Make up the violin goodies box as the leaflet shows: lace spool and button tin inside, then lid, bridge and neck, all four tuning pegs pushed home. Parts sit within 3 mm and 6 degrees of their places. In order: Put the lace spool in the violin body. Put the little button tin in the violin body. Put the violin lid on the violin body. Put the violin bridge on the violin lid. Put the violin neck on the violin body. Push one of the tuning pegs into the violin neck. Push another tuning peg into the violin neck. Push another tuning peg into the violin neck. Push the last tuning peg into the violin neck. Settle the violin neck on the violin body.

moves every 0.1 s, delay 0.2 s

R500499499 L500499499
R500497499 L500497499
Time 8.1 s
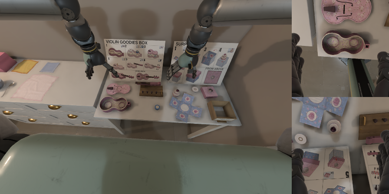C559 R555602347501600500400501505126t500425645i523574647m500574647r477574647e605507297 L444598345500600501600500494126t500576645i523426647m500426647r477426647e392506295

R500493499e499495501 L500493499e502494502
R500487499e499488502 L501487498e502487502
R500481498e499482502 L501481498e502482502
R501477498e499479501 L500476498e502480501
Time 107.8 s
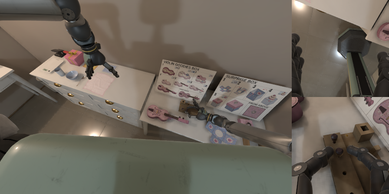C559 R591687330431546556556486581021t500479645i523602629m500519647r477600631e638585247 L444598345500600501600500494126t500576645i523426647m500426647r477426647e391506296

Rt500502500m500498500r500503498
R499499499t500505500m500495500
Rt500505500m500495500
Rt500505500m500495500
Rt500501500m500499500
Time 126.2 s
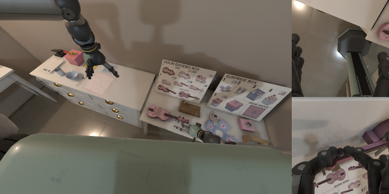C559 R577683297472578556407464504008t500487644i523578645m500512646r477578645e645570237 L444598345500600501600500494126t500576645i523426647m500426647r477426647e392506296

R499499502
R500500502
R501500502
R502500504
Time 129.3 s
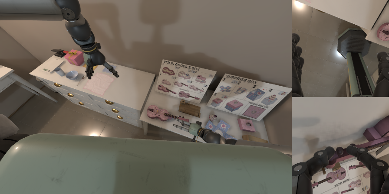C559 R578683300472578556407464504019t500481644i523596634m500518646r477596634e645570238 L444598345500600501600500494126t500576645i523426647m500426647r477426647e391506296

R499494499t500495500m500504500
R499485499t500492500i500501499m500508500r500501499
R499481500500497497500t500489500i500501499m500511500
R499484501499490491500t500488500m500512500
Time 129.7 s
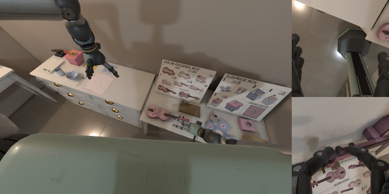C559 R577682299472578556407464504021t500480644i523601630m500519646r477602629e645569238 L444598345500600500600500494126t500576645i523426647m500426647r477426647e391506296

R497487503497483485500t500486500m500512500
R496489505494476480500t500486500m500512500r500502498
R494491508492470478500t500487500m500512500
R493494510491466477500t500490500m500510500
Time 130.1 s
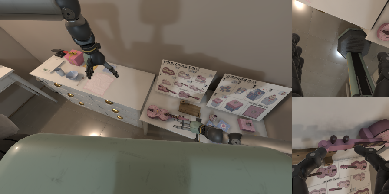C559 R577675300475584549403479487051t500465645i523602629m500534646r477601631e647564237 L444598345500600501600500494126t500576645i523426647m500426647r477426647e391506296

R492496511490463478500e490513544
R493497512489462480500
R494498512487462482500
R493499511486465485500
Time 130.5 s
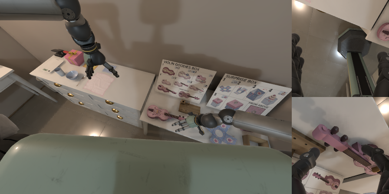C559 R574673303484594530416503446071t500455645i523602629m500544646r477601631e645567248 L444598345500600501600500494126t500576645i523426647m500426647r477426647e392506296

R492499511488468489500
R493501509489473492500
R495501506492482494500
R497500503496492497500
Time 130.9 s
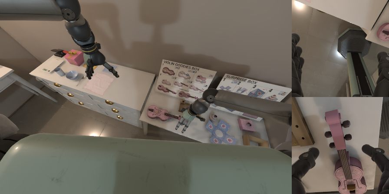C559 R572673309497600505462504408074t500453645i523602629m500545646r477601631e636572270 L444598345500600500600500494126t500576645i523426647m500426647r477426647e392506295

hold
hold
hold
R506506494500501500500
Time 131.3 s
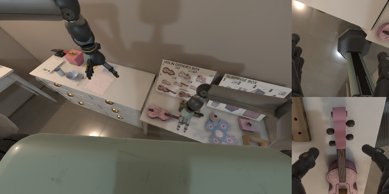C559 R571673310500600500473500404074t500453645i523602629m500545646r477601631e631573277 L444598345500600501600500494126t500576645i523426647m500426647r477426647e392506295

R511512489500502500500
R512516488501502500500
R509516492501502501500
R504514495
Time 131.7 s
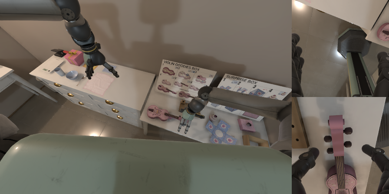C559 R574676308500600499472500404074t500453645i523602629m500545646r477601631e632574275 L444598345500600500600500494126t500576645i523426647m500426647r477426647e392506295

R501511497e498502502
R499506498
R499501497
R498499495
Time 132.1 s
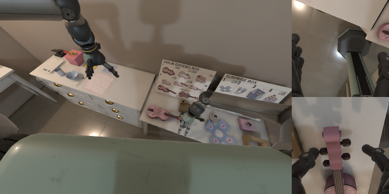C559 R576682306499600500470500405074t500453645i523602629m500545646r477601631e633575273 L444598345500600501600500494126t500576645i523426647m500426647r477426647e391506296

R498499494
hold
hold
R500499501
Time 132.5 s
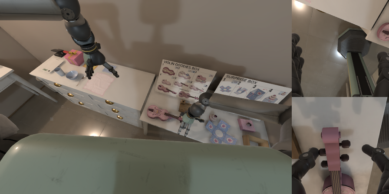C559 R575682304500600500470500405074t500453645i523602629m500545646r477601631e633575272 L444598345500600501600500494126t500576645i523426647m500426647r477426647e391506295

R500499503
R498499508
R496499513
R496499514
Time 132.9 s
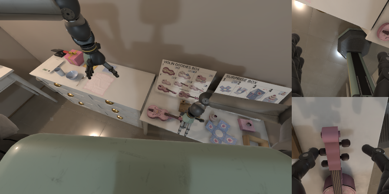C559 R575682305499600500470500405074t500453645i523602629m500545646r477601631e633575272 L444598345500600501600500494126t500576645i523426647m500426647r477426647e391506295

R496500511
R499500507
R501499504
R502499503
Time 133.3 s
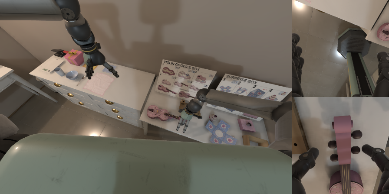C559 R574682311499600500470500405074t500453645i523602629m500545646r477601631e630576276 L444598345500600500600500494126t500576645i523426647m500426647r477426647e392506295

R501499503
hold
hold
R500499498
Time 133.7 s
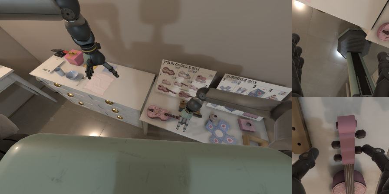C559 R574682313499600500470500405074t500453645i523602629m500545646r477601631e630576277 L444598345500600501600500494126t500576645i523426647m500426647r477426647e391506295

R500499496
R506500493
R513500490
R515500490
